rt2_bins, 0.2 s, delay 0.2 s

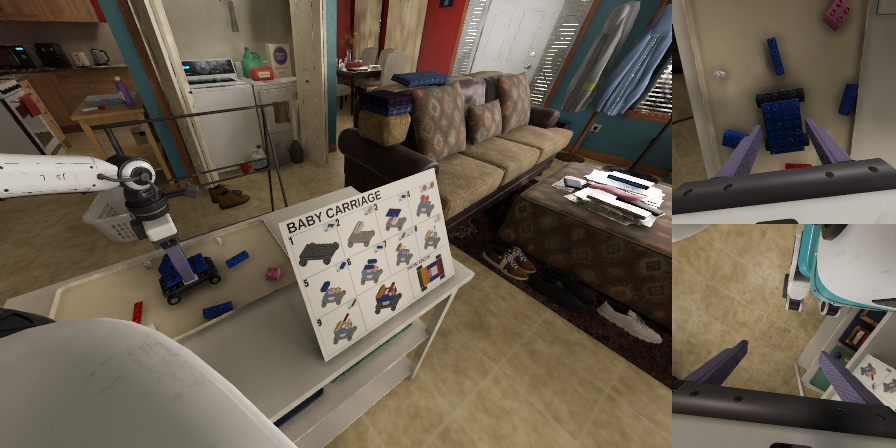R 242 -185 285, 0 0 -100, 0 100 0, 128. L 262 605 68, 0 0 -100, -26 -96 0, 77. Base. Head 35 38. Camera 141 49 530, 65 45 -62, 57 -82 0

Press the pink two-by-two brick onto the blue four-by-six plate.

0 128 128 128 128 128 128 0 128 128 128 128 128 128 102 128 128 128 128 128
